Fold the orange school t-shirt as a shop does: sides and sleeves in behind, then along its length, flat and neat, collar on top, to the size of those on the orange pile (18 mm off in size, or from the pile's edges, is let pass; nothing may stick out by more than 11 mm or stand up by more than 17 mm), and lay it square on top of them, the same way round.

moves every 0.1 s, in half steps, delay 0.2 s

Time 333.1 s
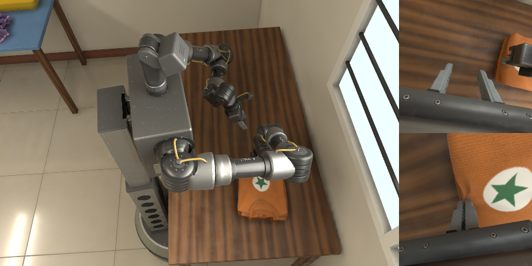C557 R551844420500600500495500400003e565739372 L537813462544589492496493400050e511777533

R499500503
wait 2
R500502500500500500490
R501504502500500500510
R500504504500500500506
R500502504500500500513
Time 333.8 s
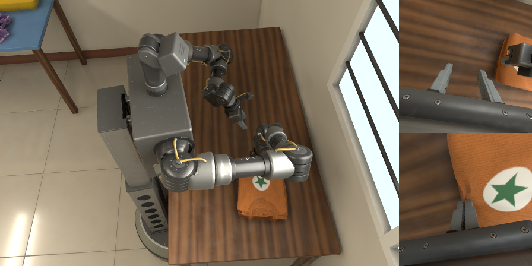C557 R551844420500600500495500400003e565739373 L537813461544589492496493400050e511777533

R501500506
R501500506500500500507
R499500507
R499500507500500500507
R501500506
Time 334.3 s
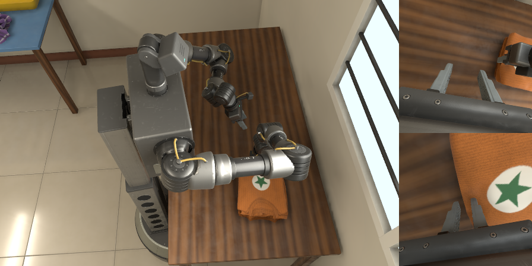C557 R551845422500600500495500400023e564739374 L537813462544589492496493400050e511777533

R501500506
hold
R501498502
R500490500
R500480500
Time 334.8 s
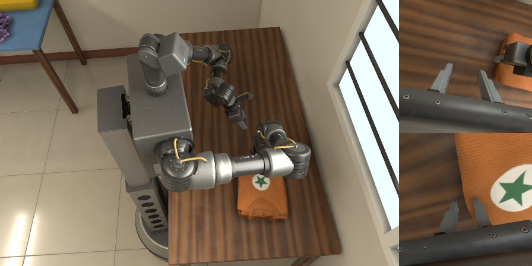C557 R551845423500600500495500400030e564740376 L537813462544589492496493400050e511777533

R500472500
R500470500
R499472498
R499476498
R500486500
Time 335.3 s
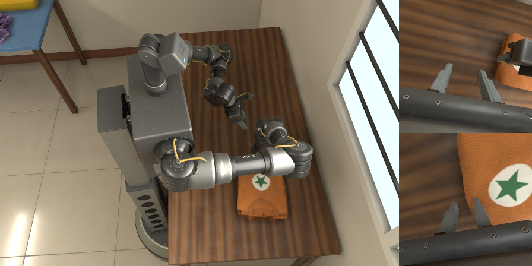C557 R551840424500600500495500400030e565736375 L537813462544589492496493400050e511777533

hold
hold
R500494496500508500500
R501486488500516500500
R503482481500524500500
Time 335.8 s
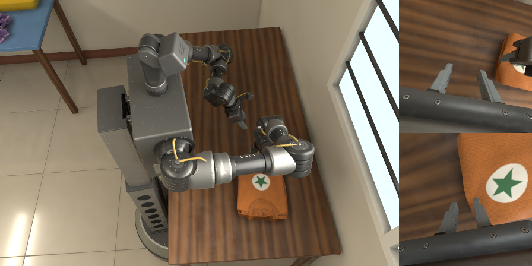C557 R551836423500600500495500400030e565733374 L537813462544589492496493400050e511777533

R503482477500530500540e505486476
R502482475500534500540e505482476
R502480471500538500540e504488470
R503480463498538501540
R504482461500538500540
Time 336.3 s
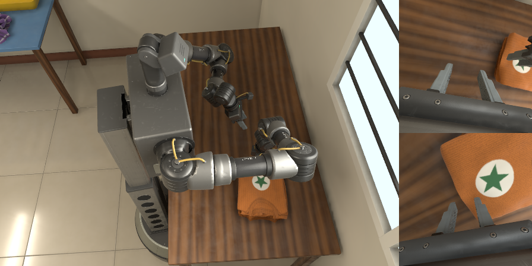C557 R551832419500600500472500404042e566730369 L537813461544589492496493400050e511777533

R504484455500538500529
R504486450500538500500
R503488448498538501500
R505490447499538503500
R506494445501538502500
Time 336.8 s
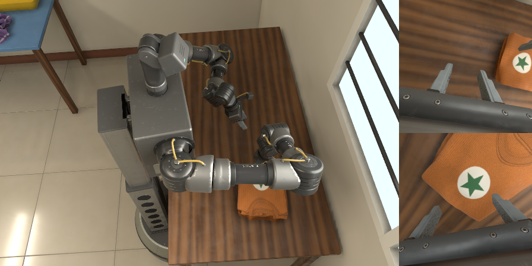C557 R552827407500600500440500420100e567728356 L537813462544589492496493400050e511777533

R506498445500536500500
R503500444498538501500e492496447
R504502446498538501500e491494445
R504504450500538500500e488498444
R505506452500538500500
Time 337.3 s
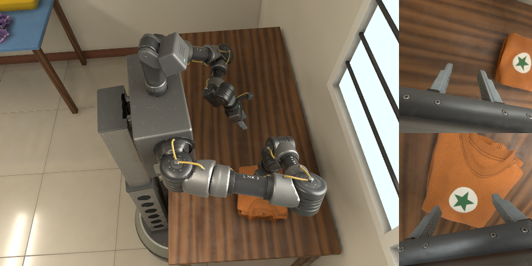C557 R554826393500600500416500446100e565727341 L537813461544589492496493400050e511778533

R504508455498536501500
R502510460498534501500
R502512466500532500500
R502512471501528502500
R502512475499524503500
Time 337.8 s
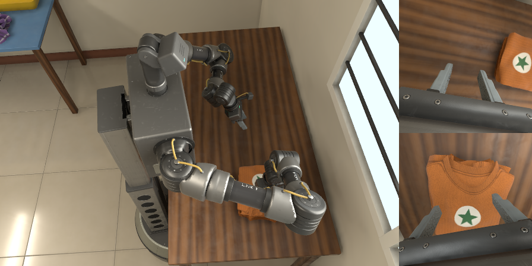C557 R555828380499600500402499478100e562728328 L537813461544589492496493400050e511777533

R502512479498520501500
R502512484500514500500
R501510488500508500500
R502506495500504500500
hold
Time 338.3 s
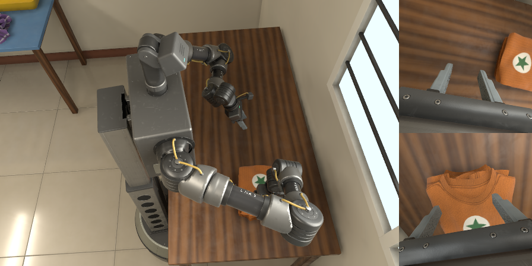C557 R555831374498600500400498499100e559731321 L537813462544589492496493400050e511777533

hold
hold
R498494505500492500460
R499490512500484500460
R497488517499476498460
